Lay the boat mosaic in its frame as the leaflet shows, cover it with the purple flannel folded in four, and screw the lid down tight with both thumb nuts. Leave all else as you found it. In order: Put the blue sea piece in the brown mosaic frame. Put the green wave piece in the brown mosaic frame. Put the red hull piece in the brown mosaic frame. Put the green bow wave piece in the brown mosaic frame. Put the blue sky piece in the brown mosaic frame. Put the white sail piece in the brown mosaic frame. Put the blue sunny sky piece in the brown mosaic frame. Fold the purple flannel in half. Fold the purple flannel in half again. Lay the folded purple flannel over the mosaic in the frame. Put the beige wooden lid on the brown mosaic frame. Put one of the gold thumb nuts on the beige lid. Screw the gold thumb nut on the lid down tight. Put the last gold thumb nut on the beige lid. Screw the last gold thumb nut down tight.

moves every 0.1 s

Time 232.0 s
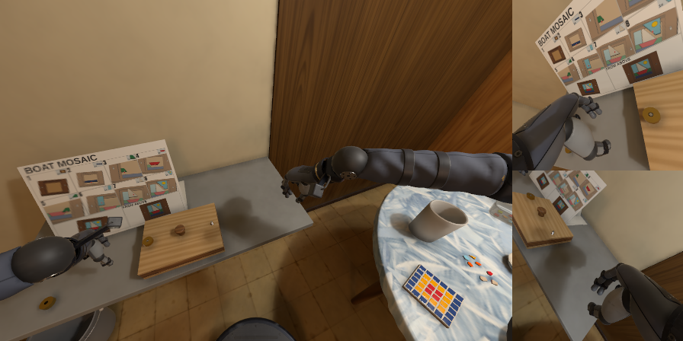C542 R530609338500600500428500570020t515529624i524565625m506564625r490540566l478539560e619545288 L388628299500600500576500435050t515486624i524421625m507420626r490460566l478461559e362552222

L454502469500472500500
L453506469499473500500
L454509470499474500500
L455512471500474501500
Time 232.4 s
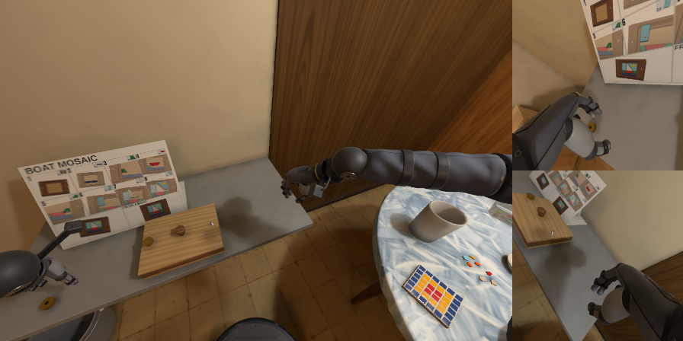C542 R530609338500600500428500570020t515529624i524564625m506564625r490540566l478539560e619545288 L370630287501600500594499466050t515486624i524421625m507420626r490460566l478461559e365550209

L458516472500475501500
L466519476499479501500e501503496
L474520483500485501500
L485517491500492500500
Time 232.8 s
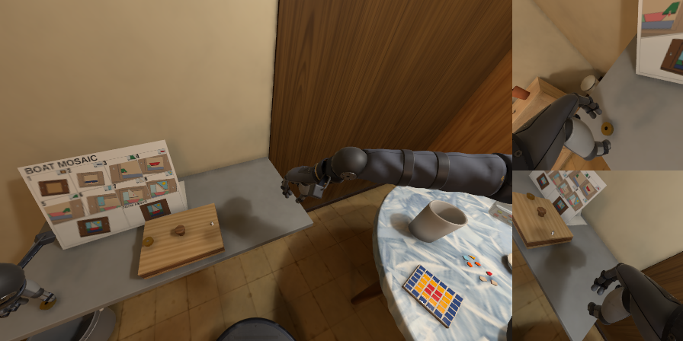C542 R530609338500600500428500570020t515529624i524564625m506564625r490540566l478539560e619545288 L354639276500600500600500498050t515486624i524421625m507420626r490460566l478461559e366550206

L494511496500497500500
L499505499
hold
hold
hold
